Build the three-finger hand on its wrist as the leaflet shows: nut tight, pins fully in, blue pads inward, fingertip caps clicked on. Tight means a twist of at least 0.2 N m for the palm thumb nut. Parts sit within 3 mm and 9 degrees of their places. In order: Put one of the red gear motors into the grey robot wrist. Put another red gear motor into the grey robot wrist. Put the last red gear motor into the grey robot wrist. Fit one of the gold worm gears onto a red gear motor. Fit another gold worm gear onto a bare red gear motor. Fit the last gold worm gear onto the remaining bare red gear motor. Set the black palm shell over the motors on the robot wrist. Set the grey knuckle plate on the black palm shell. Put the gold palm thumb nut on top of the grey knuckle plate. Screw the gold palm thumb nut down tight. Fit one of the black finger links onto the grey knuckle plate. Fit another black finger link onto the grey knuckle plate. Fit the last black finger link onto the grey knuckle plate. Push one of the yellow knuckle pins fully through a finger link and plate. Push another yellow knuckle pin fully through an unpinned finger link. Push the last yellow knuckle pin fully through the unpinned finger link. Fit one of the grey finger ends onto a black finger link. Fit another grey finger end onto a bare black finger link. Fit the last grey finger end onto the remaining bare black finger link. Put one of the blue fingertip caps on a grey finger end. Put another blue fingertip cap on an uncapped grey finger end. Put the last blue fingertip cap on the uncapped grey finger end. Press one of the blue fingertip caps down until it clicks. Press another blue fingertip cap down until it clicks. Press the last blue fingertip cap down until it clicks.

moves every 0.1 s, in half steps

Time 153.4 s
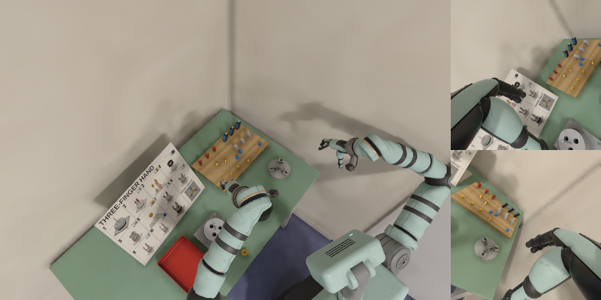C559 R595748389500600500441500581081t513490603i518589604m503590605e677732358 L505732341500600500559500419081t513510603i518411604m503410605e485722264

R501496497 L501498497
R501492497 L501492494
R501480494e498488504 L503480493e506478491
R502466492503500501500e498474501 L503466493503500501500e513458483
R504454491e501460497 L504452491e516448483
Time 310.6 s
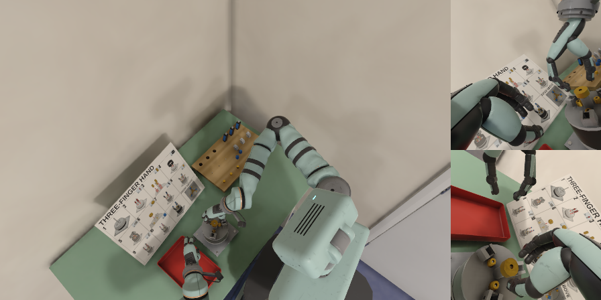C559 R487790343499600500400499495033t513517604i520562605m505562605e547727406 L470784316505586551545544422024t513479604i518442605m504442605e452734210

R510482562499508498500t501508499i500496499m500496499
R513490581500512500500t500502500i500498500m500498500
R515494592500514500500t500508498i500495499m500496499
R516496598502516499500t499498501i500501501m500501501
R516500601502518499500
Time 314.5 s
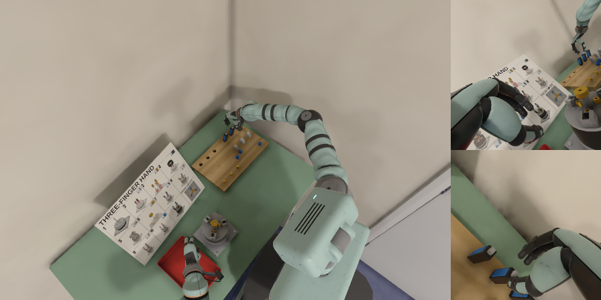C559 R504806468500600500423500564028t513519605i520560605m505560606e577730415 L470784316505586551545544422024t513479604i518442605m504442605e452734210

R502496496
R501496497
R501498497
R501506497500498500500
R502518496
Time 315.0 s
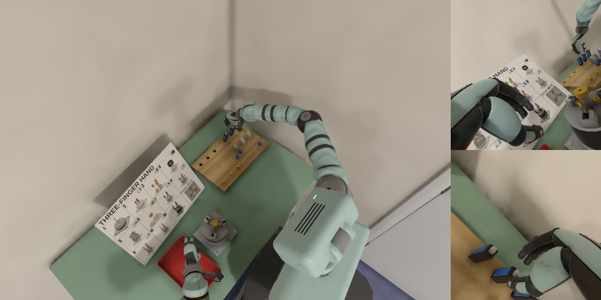C559 R504807468500600500423500564028t513519605i520560605m505560606e576731415 L470784316505586551545544422024t513479604i518442605m504442605e452734210

R502526496500498500500
R501528497
R502526499501498502500
R502522499t500502500i500498500m500497500
R502516496t500504499i500499500m500498499
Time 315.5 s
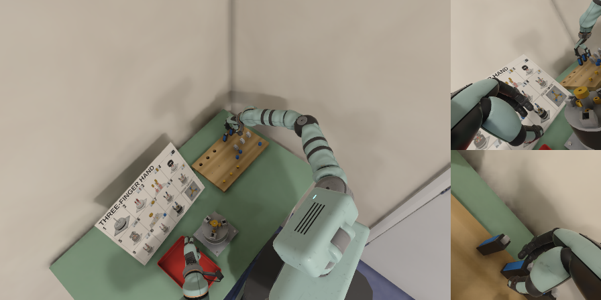C559 R504815468500600500422500563026t513520605i520559605m505559605e574737414 L470784316505586551545544422024t513479604i518442605m504442605e452734210

R501508497t501509499i500497500m500496499
R501504497t500501500i500501500m500499500
Rt500504499i500498499m500497499
R502498496t499497500i500499500m500501500
Ri500500501
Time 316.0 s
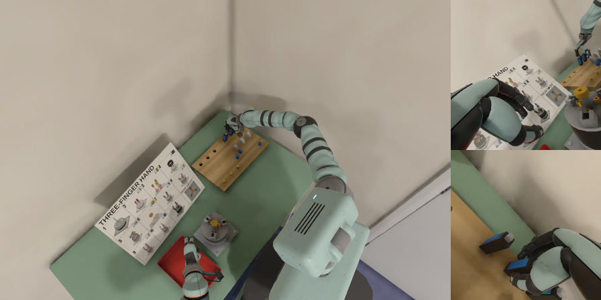C559 R504817468500600500422500563020t513524604i520557605m505556604e574738414 L470784316505586551545544422024t513479604i518442605m504442605e452734210

Rt500502501i500498501m500497501
Rt500503501i500496500
Rt500504500i500494499m500496500
Rt500505500i500494500m500495500
Rt500502500i500499500m500499500
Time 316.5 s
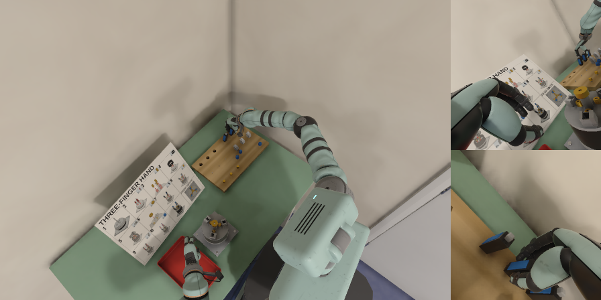C559 R504817468500600500422499563015t513525605i520553606m505553606e574738414 L470784316505586551545544422024t513479604i518442605m504442605e452734210

Rt501507498i499499499m500497499
Rt501512496i499496498m500495497
Rt501514495i499494498m500494497
hold
Rt501513496i499493498m499493497
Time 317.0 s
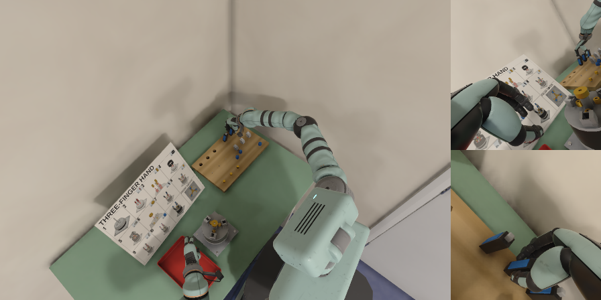C559 R504817468500600500422500563013t513527604i520553605m506553605e574738414 L470784316505586551545544422024t513479604i518442605m504442605e452734210

hold
hold
R502490499
R502482499
R501474497
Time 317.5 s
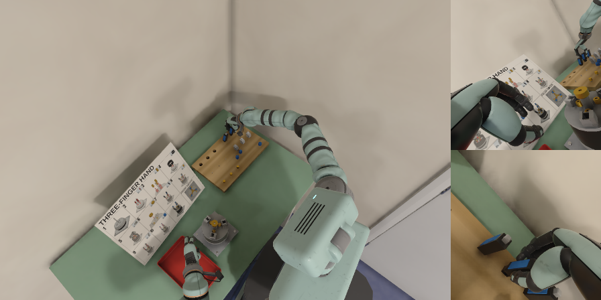C559 R504815468500600500422500563013t513527604i520553605m505553605e574737414 L470784316505586551545544422024t513479604i518442605m504442605e452734210

R501466497
R500456493500498500500
R499446487499496498500
R494434471497486499500
R490426454496476500500
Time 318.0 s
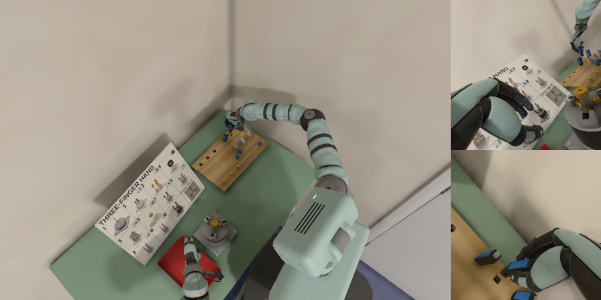C559 R503801464500600499418500557013t513527604i520553605m505553605e579729415 L470784316505586551545544422024t513479604i518442605m504442605e452734210

R486428436493470500500
R483436419492466498500
R479446409493464497500
R478456408493464497500e502474499
R478464408491464496500e494482499
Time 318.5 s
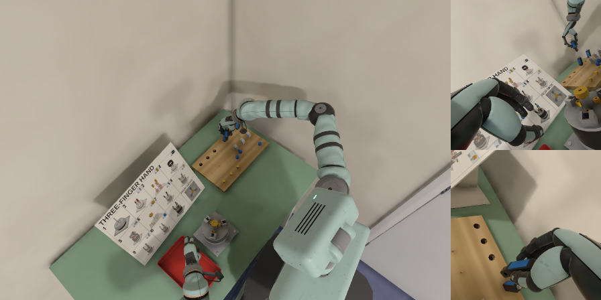C559 R497787441503600495404505528013t513527604i520553605m505552605e585720415 L470784316505586551545544422024t513479604i518442605m504442605e452734210

R478470408491462496500
R481476408492462495500
R481480408492462495500
R478482408494464494500
R479486409494464494500
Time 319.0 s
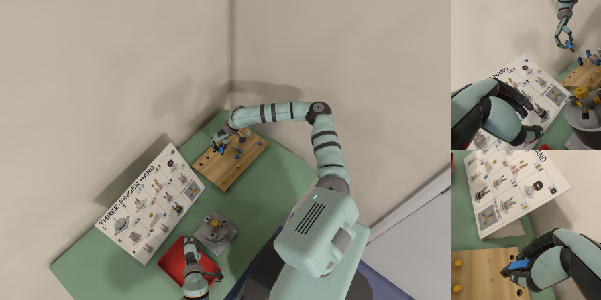C559 R492781417511599491401510493013t513527604i520553605m505552605e582719415 L470784316505586551545544422024t513479604i518442605m504442605e452734210

R479486409494462494500
R479488409494464494500
R478492408494464494500e455502495
R478492408497464495500e444500493
R479494405497464495500
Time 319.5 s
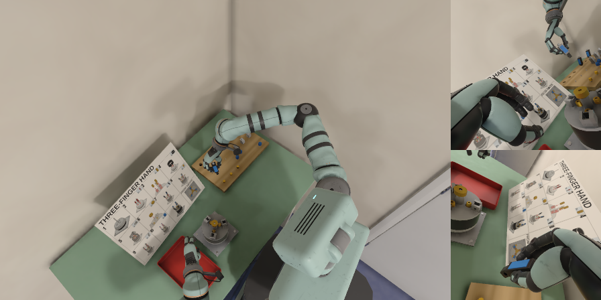C559 R486780391519598493410514458013t513527604i520553605m505552605e570720414 L470784316505586551545544422024t513479604i518442605m504442605e452734210

R479496405496464493500
R478498401497464492500
R477500399499464494500
R476504397499466494500
R476506397499468494500t500513496
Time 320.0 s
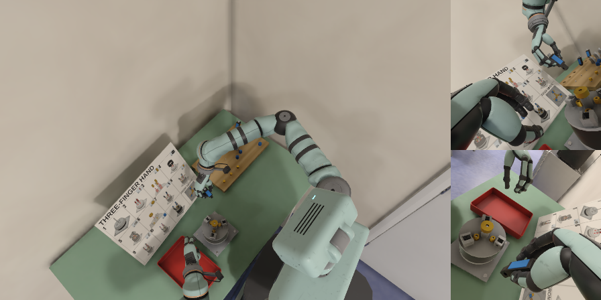C559 R479781364527596499431519430013t513527604i520553605m505552605e551723409 L470784316505586551545544422024t513479604i518442605m504442605e452734210

R481510406500474496500e432510462
R484514418499482498500e446508466
R490520443500490500500
R495522465
R498520485
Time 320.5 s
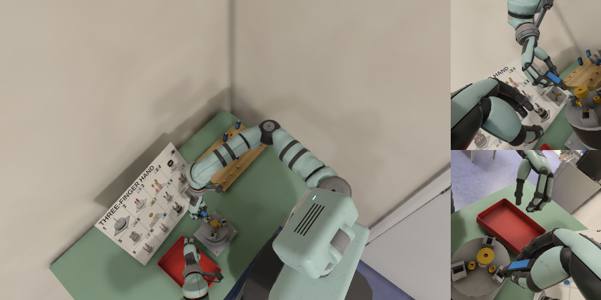C559 R475786347529596503440521423013t512527604i520553605m505553605e538726400 L470784316505586551545544422024t513479604i518442605m504442605e452734210

R502516496
R503508501
R503502501
hold
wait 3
R503498501
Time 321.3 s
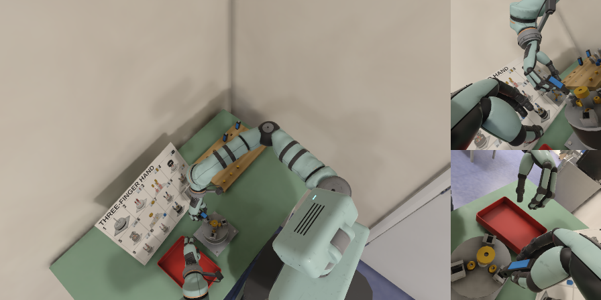C559 R475788347529596503440520423013t512527604i520553605m505553605e537727400 L470784316505586551545544422024t513479604i518442605m504442605e452734210

R504498502
R504498502
hold
hold
R504502500498498501500
R506504499498496504500
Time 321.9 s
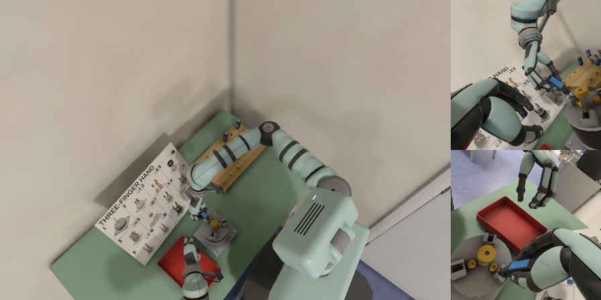C559 R475789347528596502440520422013t512527604i520553605m505553605e538728400 L470784316505586551545544422024t513479604i518442605m504442605e452734210

R504504500
R504504500498498501500
R504504500
R502504499
R499502498499500503500
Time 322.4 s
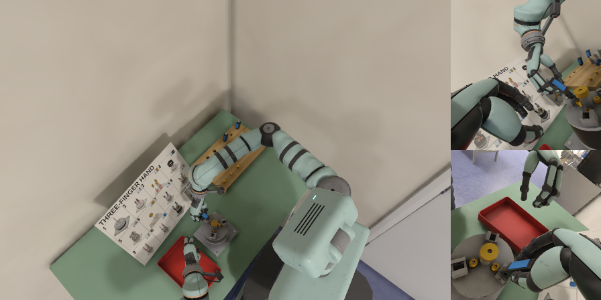C559 R476791347527596502441518421013t512527604i520553605m505553605e538730401 L470784316505586551545544422024t513479604i518442605m504442605e452734210

R500500496496500505500
R506500501487504510500
R511500510482506516500
R511502510483504515500
R508502509487504510500
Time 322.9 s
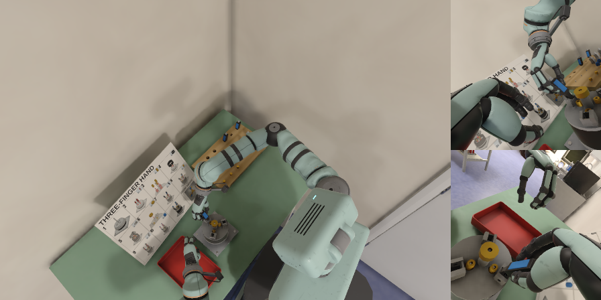C559 R476792348517598490438503422013t512527604i520553605m505553605e545735405 L470784316505586551545544422024t513479604i518442605m504442605e452734210

R504500507494502509500
R500500504498500508500
R505500497508500514500
R512502493517500520500
R514504492516500518500
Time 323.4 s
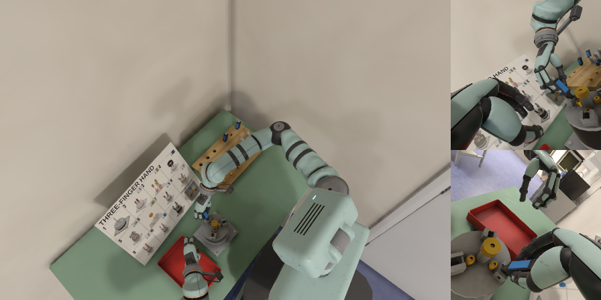C559 R477793348505600494437498422013t512527604i520553605m505553605e549736407 L470784316505586551545544422024t513479604i518442605m504442605e452734210

R514504492511500514500
R508500495506500510500
hold
hold
R502502499
